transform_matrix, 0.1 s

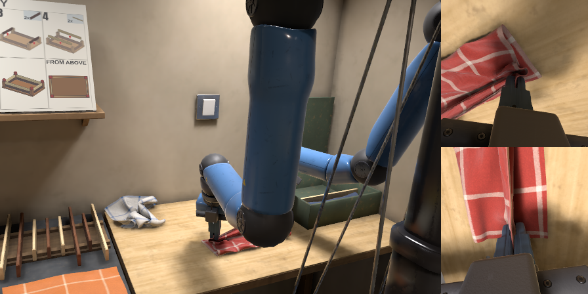R 440 -77 25, -29 11 -95, 95 13 -28, 6. L 433 129 29, 19 -15 -97, 63 77 0, 2. Base. Camera -424 577 549, 85 -45 -26, -45 -89 5
right matrix: -0.089 0.952 -0.292 0.440 0.986 0.125 0.109 -0.077 0.140 -0.278 -0.950 0.025; gripper: 0.006
left matrix: -0.751 0.633 0.188 0.433 0.614 0.774 -0.152 0.129 -0.242 0.001 -0.970 0.029; gripper: 0.002
base: 0.000 0.000 0.000

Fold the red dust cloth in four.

right matrix: -0.086 0.957 -0.279 0.441 0.986 0.122 0.113 -0.077 0.142 -0.265 -0.954 0.029; gripper: 0.000
left matrix: -0.744 0.643 0.185 0.433 0.622 0.766 -0.162 0.130 -0.246 -0.006 -0.969 0.033; gripper: 0.000
